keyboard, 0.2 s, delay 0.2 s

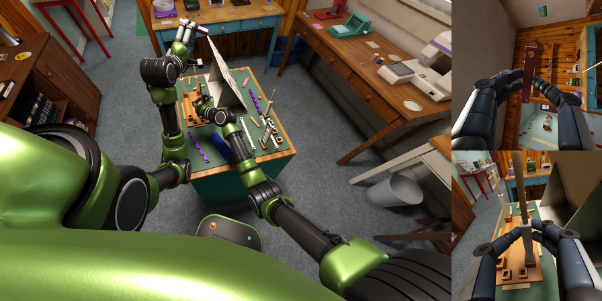R -118 573 622, -21 31 93, 97 0 23, 11, tips 0 -15 145, 12 13 146, -12 14 147. L -113 269 629, 35 -33 88, -7 92 38, 12, tips 0 16 145, 12 -13 146, -12 -13 146. Base. Camera 735, 0 87 49, 100 0 0

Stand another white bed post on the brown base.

R> x11 L> x12
